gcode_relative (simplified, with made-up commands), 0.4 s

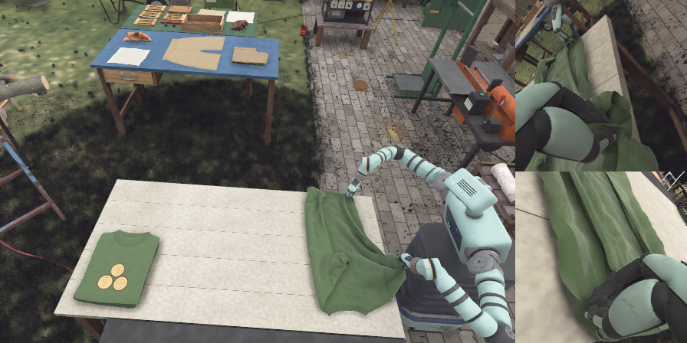R 605 -225 21, -1 -1 -100, 70 72 -1, 0, tips 15 37 102, 18 46 104, 7 46 104. L 459 212 86, 0 0 -100, -38 92 0, 0, tips 17 -42 101, 18 -49 106, 6 -42 103. Base. Camera 1108 909 1372, 1 -69 -73, -100 -6 4

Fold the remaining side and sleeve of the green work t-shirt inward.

T1 G91 G1 X-2.4 Y0.0 Z-0.2 A0.2 B-0.4 C0.0 S0.0
T2 G91 G1 X23.3 Y1.6 Z18.4 A-0.2 B-0.3 C2.1 S0.0
